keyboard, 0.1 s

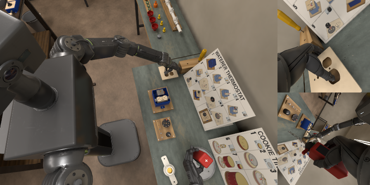R 213 662 -1, 66 26 71, -73 0 68, 36, tips 19 10 104, 17 59 106, 2 57 106, -10 55 102, -24 83 88. L 198 930 560, -6 100 -1, -98 -7 -20, 78, tips 13 6 104, 17 -84 105, 3 -84 105, -10 -85 102, -24 -84 88. Base. Camera 953, -5 92 40, 100 6 0

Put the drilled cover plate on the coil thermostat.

R> x15 L> x11 thumb 0 -1 0 index 0 2 0 middle 0 1 0 ring 0 1 0 little 0 1 1
